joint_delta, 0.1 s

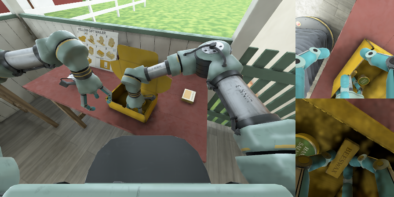R joints 99 2 -110 96 -107 82 94, 430 62 19, 0 0 -100, -89 45 0, 22, tips 0 -26 147, 9 13 143, -9 12 142. L joints 101 51 -88 123 -117 116 68, 401 228 148, 0 0 -100, 82 57 0, 64, tips 0 40 147, 34 -20 147, -35 -20 147. Torso joints 259. Base. Head 0 49. Camera 101 1 513, 66 0 -75, 0 -100 0

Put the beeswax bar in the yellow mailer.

R497499498499498498502485t500516494i496491497m504491497 L500500500499500500499500t500500500i500500500m500499500 B500500500 E500499
